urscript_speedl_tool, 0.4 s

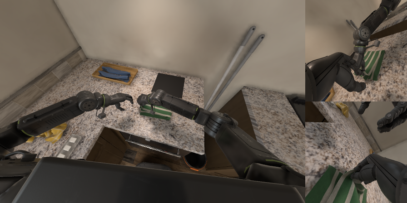R -72 586 392, -6 97 25, -94 -14 31, 0, tips 14 37 105, 18 45 106, 3 43 106, -11 38 102, -24 40 92. L -142 480 313, 29 95 10, -75 29 -59, 47, tips 13 -9 104, 18 -69 105, 3 -70 105, -11 -70 102, -23 -72 92. Base. Head 6 54. Camera 1542, 0 81 58, 100 0 0

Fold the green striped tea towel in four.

speedl(in_tool([0.009, 0.000, 0.003, 0.10, 0.02, -0.02]), a=5) # right
rq_move(255) # right
set_thumb([0.000, 0.000, 0.000]) # right
set_index([0.000, 0.000, 0.000]) # right
set_middle([0.000, 0.000, 0.000]) # right
set_ring([0.000, 0.000, 0.000]) # right
set_little([0.000, 0.000, 0.000]) # right
speedl(in_tool([-0.006, 0.028, -0.018, 0.00, 0.00, 0.00]), a=5) # left
rq_move(105) # left
set_thumb([0.000, 0.000, 0.000]) # left
set_index([0.000, 0.000, 0.000]) # left
set_middle([0.000, 0.000, 0.000]) # left
set_ring([0.000, 0.000, 0.000]) # left
set_little([0.000, 0.000, 0.000]) # left
set_base([0.000, 0.000, 0.000])
set_head([0.00, 0.00])
